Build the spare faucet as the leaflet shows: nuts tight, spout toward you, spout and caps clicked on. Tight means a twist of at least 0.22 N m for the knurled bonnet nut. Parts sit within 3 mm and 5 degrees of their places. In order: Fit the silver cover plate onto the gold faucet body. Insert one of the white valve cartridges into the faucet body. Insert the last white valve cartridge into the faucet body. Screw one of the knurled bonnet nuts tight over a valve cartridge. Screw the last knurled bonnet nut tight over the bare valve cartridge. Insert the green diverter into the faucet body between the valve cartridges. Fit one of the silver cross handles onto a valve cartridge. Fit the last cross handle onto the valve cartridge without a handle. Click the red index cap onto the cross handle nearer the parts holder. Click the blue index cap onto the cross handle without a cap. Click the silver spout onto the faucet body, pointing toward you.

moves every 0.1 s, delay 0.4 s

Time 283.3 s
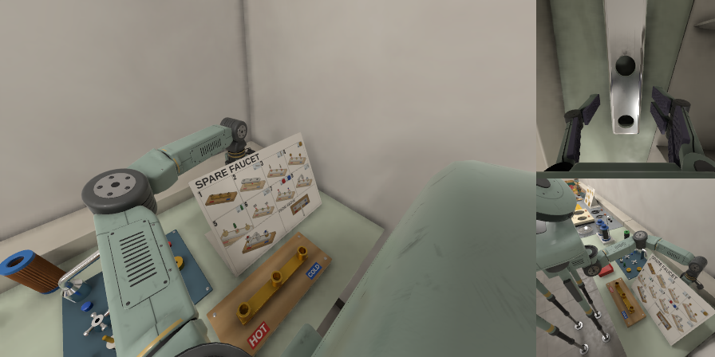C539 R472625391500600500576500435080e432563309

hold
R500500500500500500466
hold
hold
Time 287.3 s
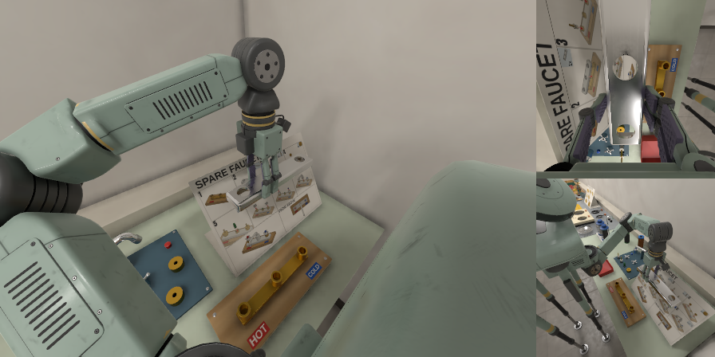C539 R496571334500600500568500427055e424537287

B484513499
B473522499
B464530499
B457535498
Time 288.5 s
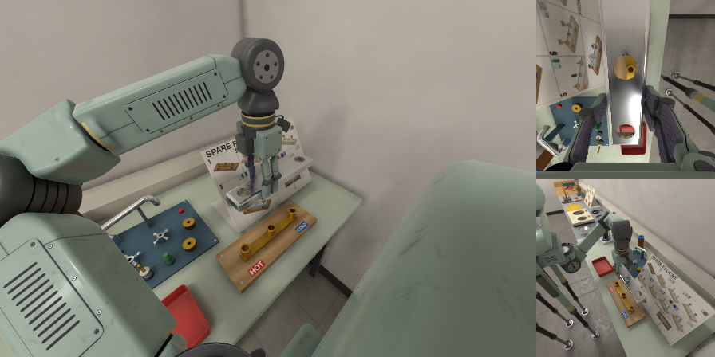C539 R496571334500600500568500427055e424538290

hold
hold
hold
hold
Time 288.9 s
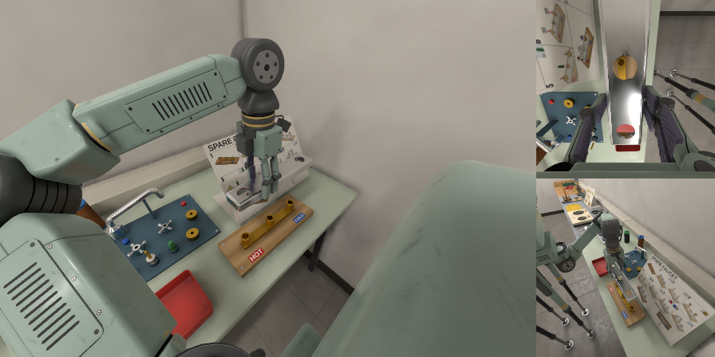C539 R496571334500600500568500427055e424538287

hold
R500512500
R499527500
R498542500
R497551500
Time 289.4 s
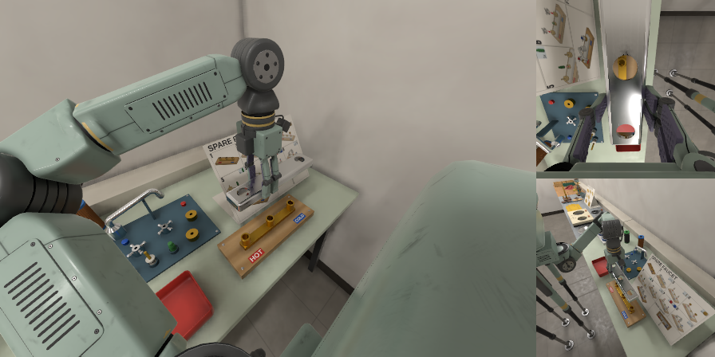C539 R496571334500600500568500427055e424538287

R498556500
R498556500
R498547500
R498535500
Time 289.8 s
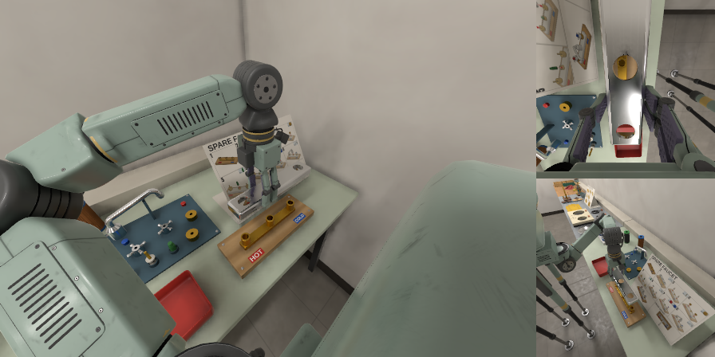C539 R496581334500600500568500427055e422542287

R499520500
R500507500
hold
hold
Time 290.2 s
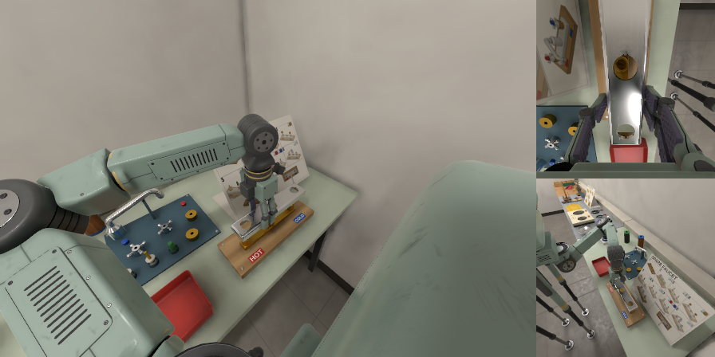C539 R495603334500600499568500427055e418551288

hold
hold
R500499501
hold
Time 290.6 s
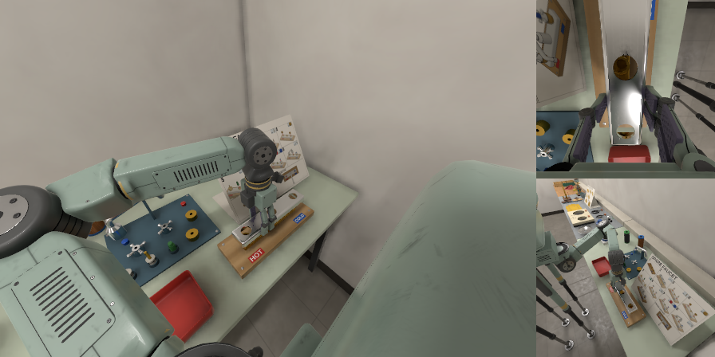C539 R495609334500600500568500427055e417554289

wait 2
R497501502
R496503504
R496509503
R499515501501501500500
R500517500
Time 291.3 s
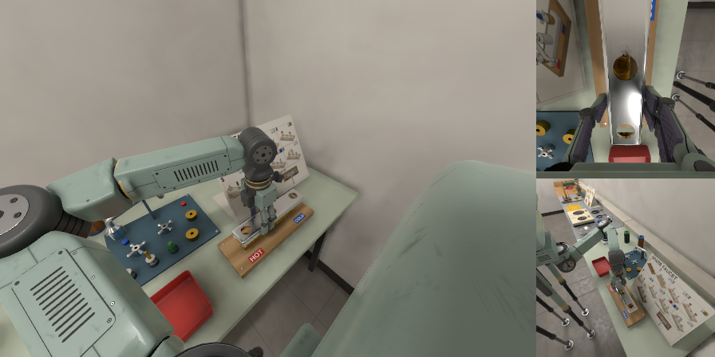C539 R495609334500600500568500427055e417554289

R500515500
R500513500
R500512500
R500512500
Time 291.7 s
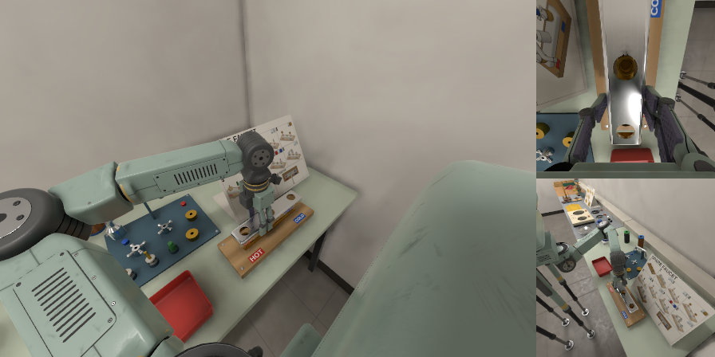C539 R493612336500600500568500427055e416556288

R500512500
R500510500
R500508500
hold
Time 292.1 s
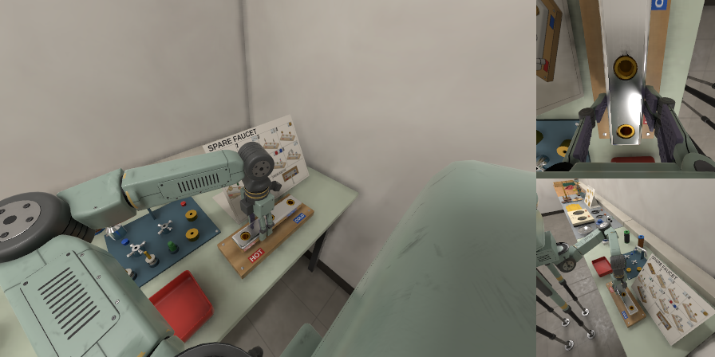C539 R493619336500600500568500426055e416558289

hold
R500501500499500500516
hold
R500501500
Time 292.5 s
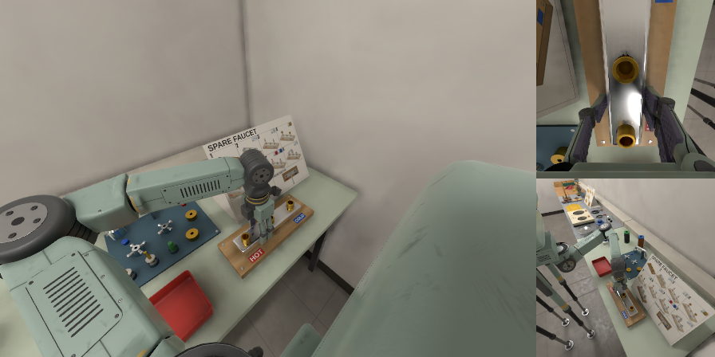C539 R493623336500600500568500426055e415560289

hold
hold
hold
R500498500
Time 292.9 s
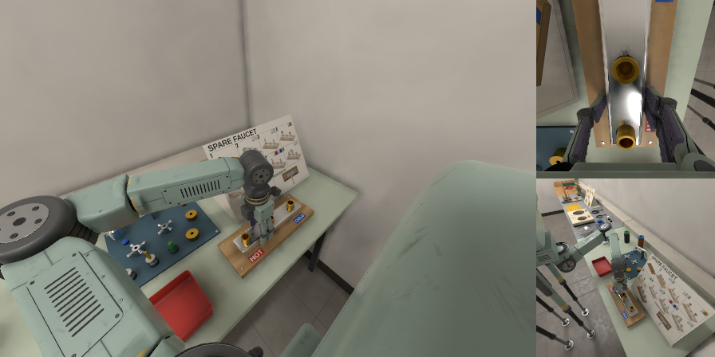C539 R493623336500600500568499426062e415560290

R500487500e500497499
R497475499e500492496
R486466496e494489485
R472463492
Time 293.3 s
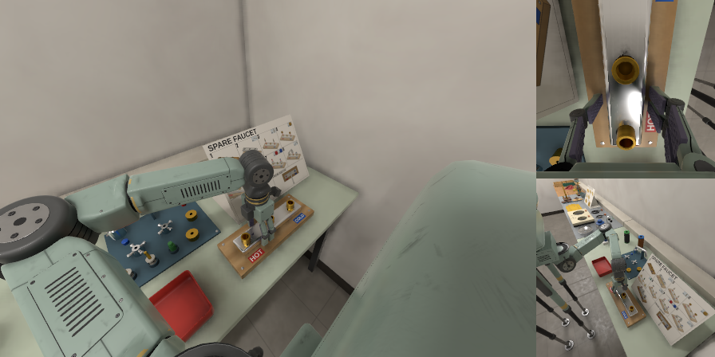C539 R493623336500600500568500426071e415560290

R460469488
R453478486
R450486486
R448490485
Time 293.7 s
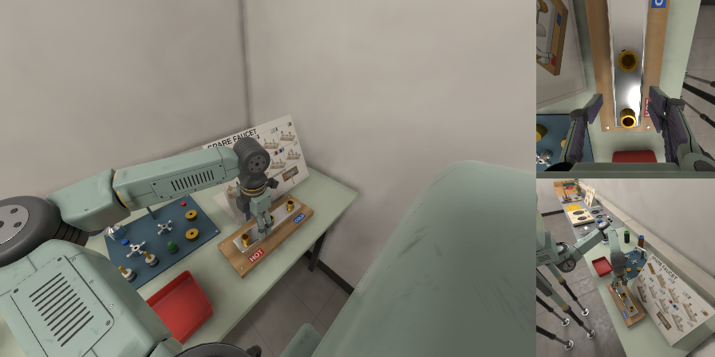C539 R489612334500600500568500426071e414558287

R447494484e487501450
R447496484e491495448
R446498484e493500451
R446500485e497498453
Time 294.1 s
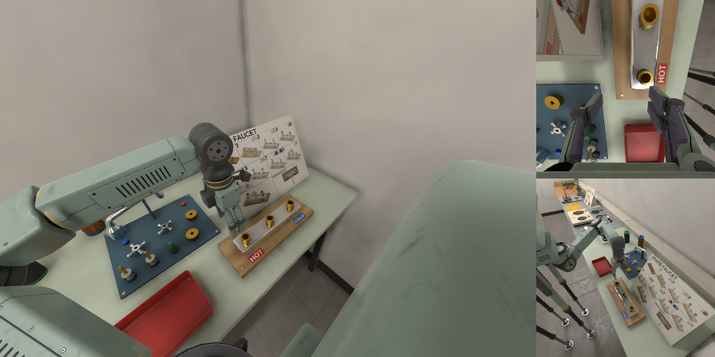C539 R470603329501600500568500426071e406557269

R446502485e501494455
R447503485
R447506485
R450510486
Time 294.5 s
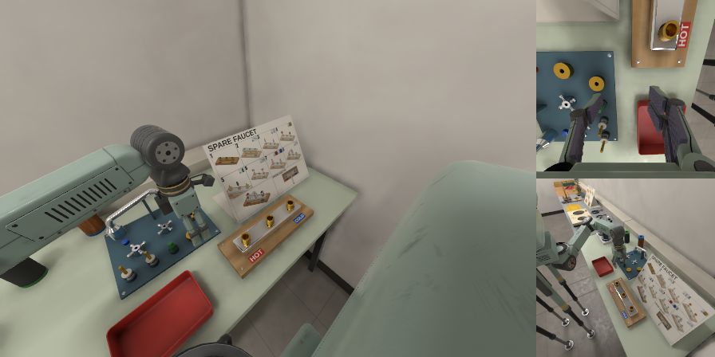C539 R448602322501600500568500426071e402558248

R458513488e504498474
R469514491e505492480
R484509495
hold
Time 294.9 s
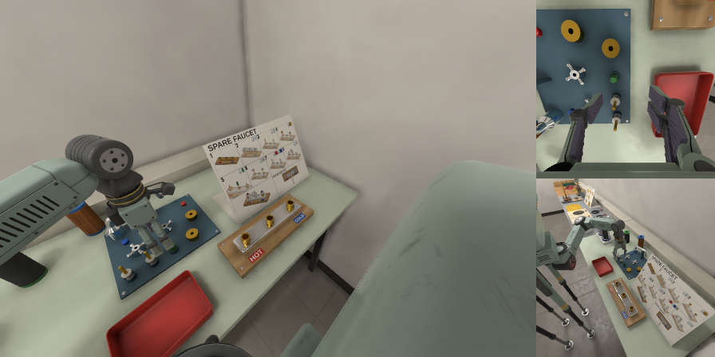C539 R426604316501600500568499426071e402559232

hold
R500499500
R500500500500500501460
R500500500500500500460
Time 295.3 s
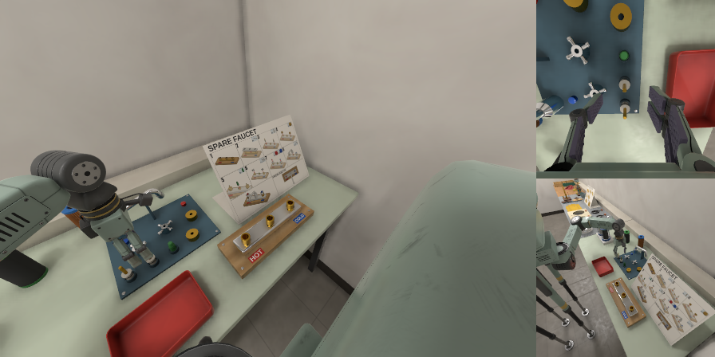C539 R415608312501600500568499426071e403559224

R500500500500500500460
R500500500500500500460
R500500500
hold
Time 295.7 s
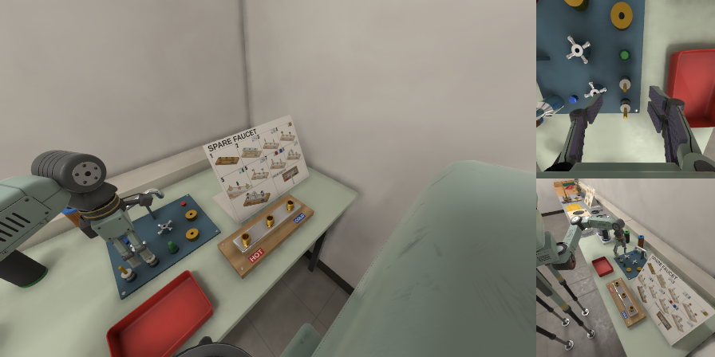C539 R415608312500600500568500426070e403558224

hold
hold
R500503500
R500515500
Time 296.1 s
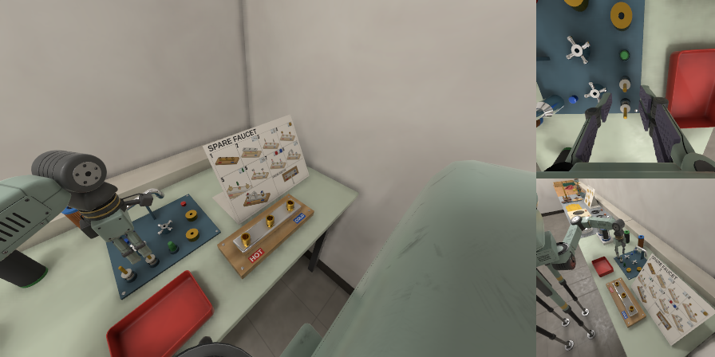C539 R415608312500600500568500426039e403559224

R499529501500499500500
R499531501
R500524500
R500512499
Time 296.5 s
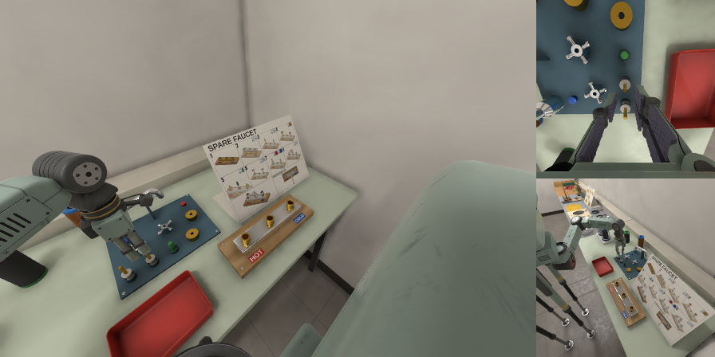C539 R415609312500600500568500426027e403559224

R500504500
hold
hold
R500499500501500500472
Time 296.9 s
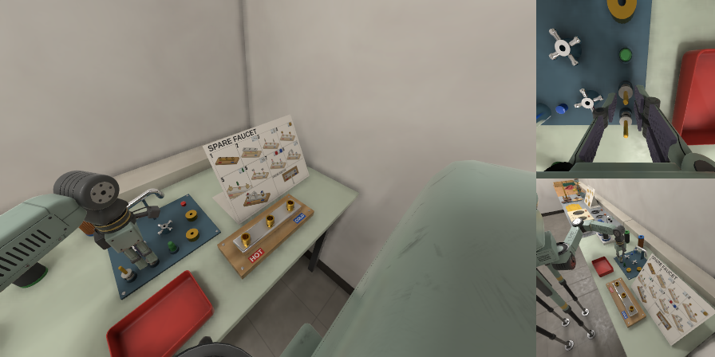C539 R415621312500600499568500427027e402564223

hold
R500500500500500500500
hold
hold
hold
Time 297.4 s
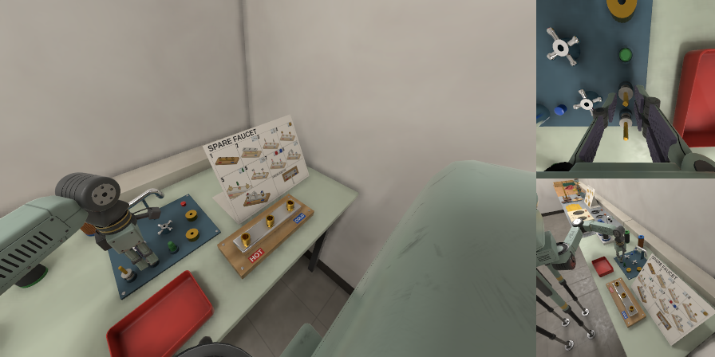C539 R415621313500600500568500427027e402564223

hold
hold
R500498500
R500487500
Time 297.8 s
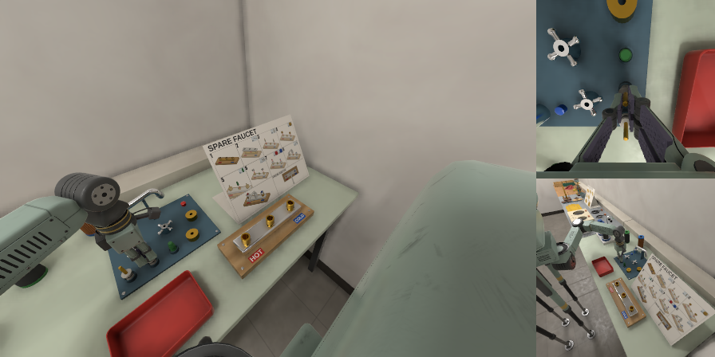C539 R415621313500600500568500427007e402564223

R502475500
R514468502
R529467505
R541473508
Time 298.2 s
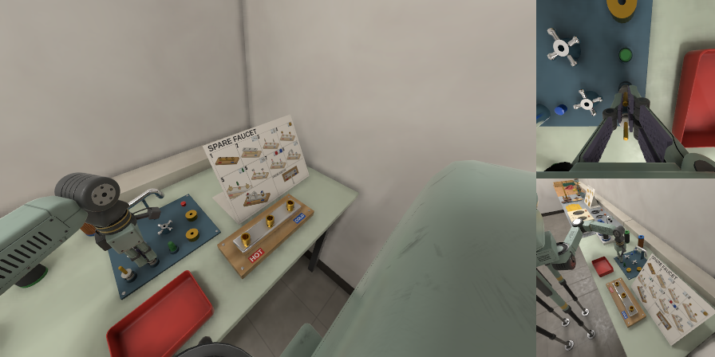C539 R415621313500600500568500427006e402564223

R549480510
R551487510
R553489510
R553491510
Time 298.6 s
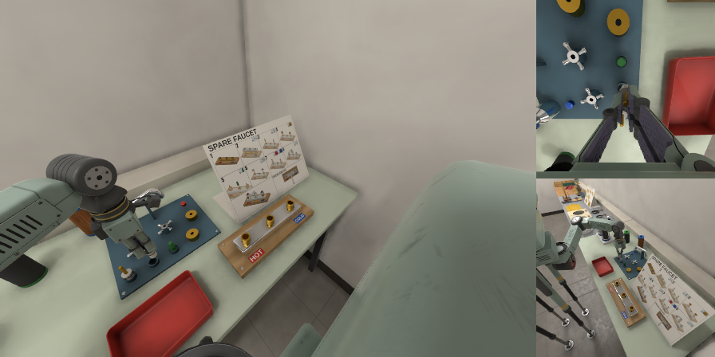C539 R420609314500600500568500427006e403558225

R554493510
R553495510e502500543
R554496511e503502546
R553499511e506504550
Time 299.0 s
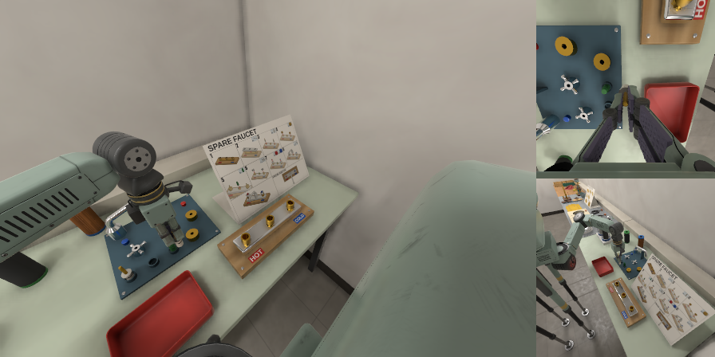C539 R441602318499600500568501427006e404550236

R552501510e509504550
R543506508e510504542
R531510506e510499529
R516507503
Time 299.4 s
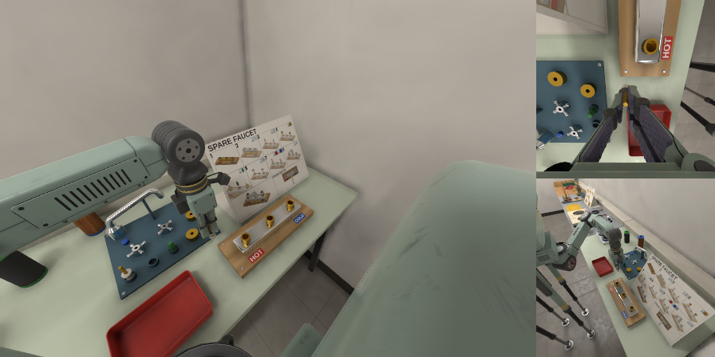C539 R463599322500600500568500427006e406547253

R506502501
hold
hold
R499505500
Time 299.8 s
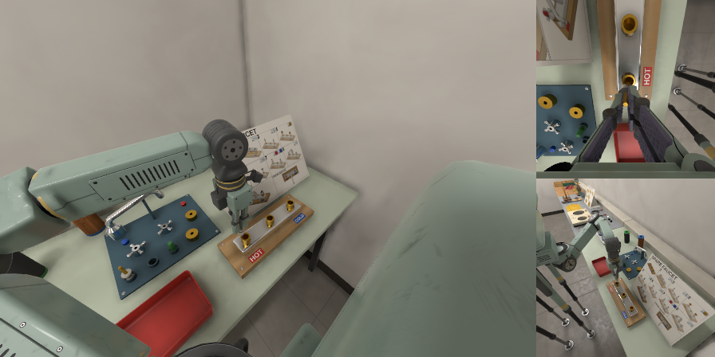C539 R481601325499600500568500427006e410547270

R499509499
R499511499
R500511500
R500514500
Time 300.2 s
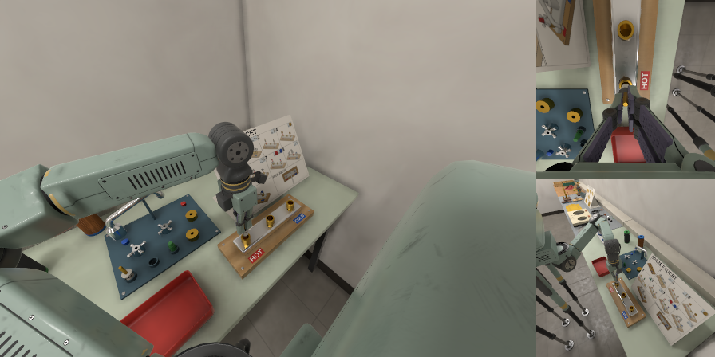C539 R483602326500600500568500427006e411547272

R500517500
R499518500
R499517500
R499509500
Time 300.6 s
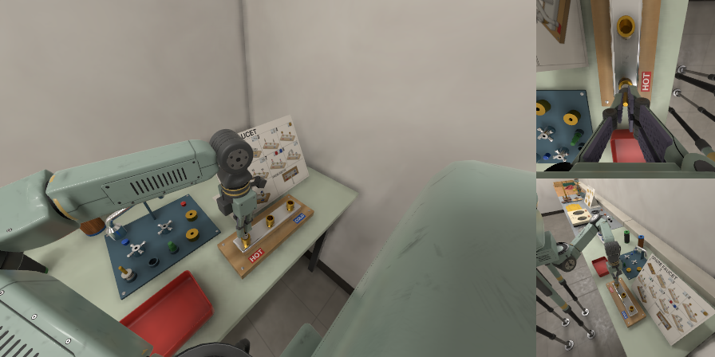C539 R483606326500600500568500427006e410549272

R500502500
R500501500
hold
hold
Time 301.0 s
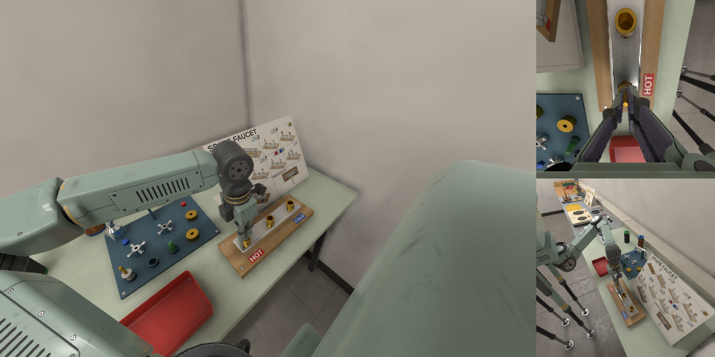C539 R483612326500600500568500427006e409551272

R499501500500500500521
hold
hold
hold
hold
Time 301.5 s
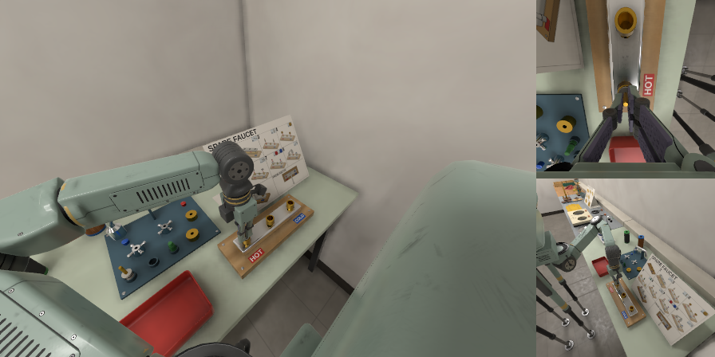C539 R483612326500600500568500427006e409551272

hold
R500493500
R500481500
R493471498
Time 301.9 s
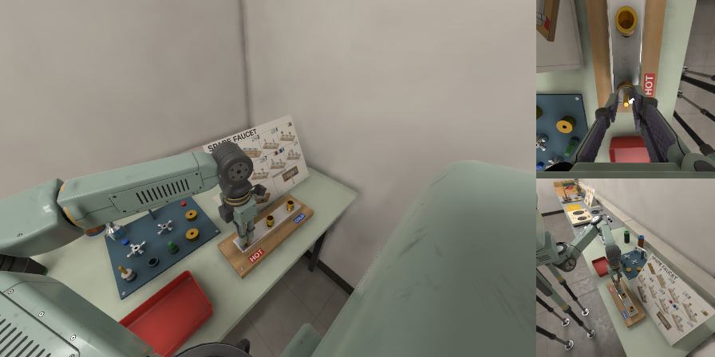C539 R482612326500600500568500427027e409551272

R480468494
R465473490
R454484487
R448494485
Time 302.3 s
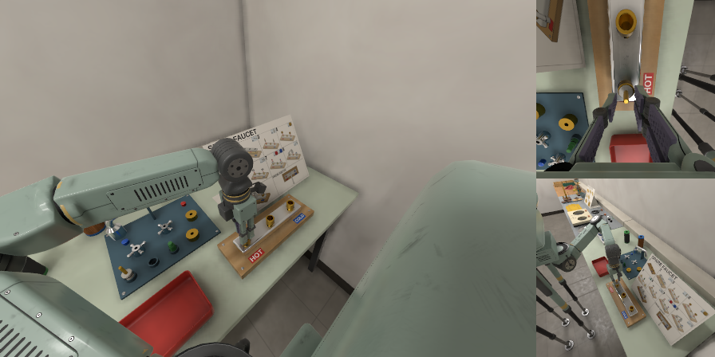C539 R482609326500600500568500427027e410550272

R446499485
R447501485
R447503484e499503453
R446505484e501503454
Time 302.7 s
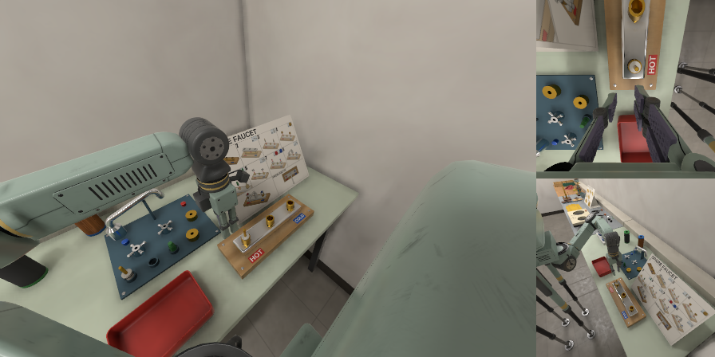C539 R470598322501600501568500427027e406550258

R445506484e503504459
R446507485e506499462
R446508485e507499465
R448509485
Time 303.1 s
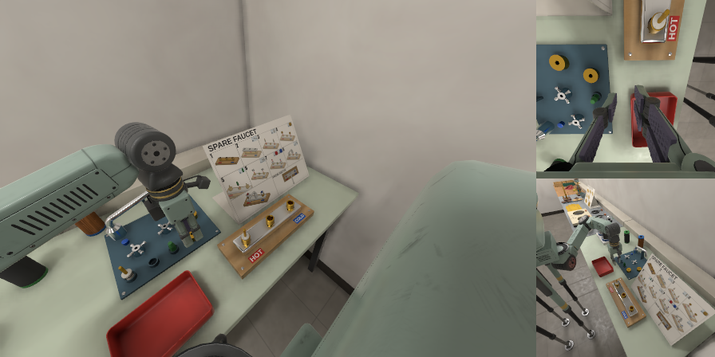C539 R448598315501600501568500427027e402556239

R447512485
R453515486e504506481
R465516490e506494485
R477513493e505493491
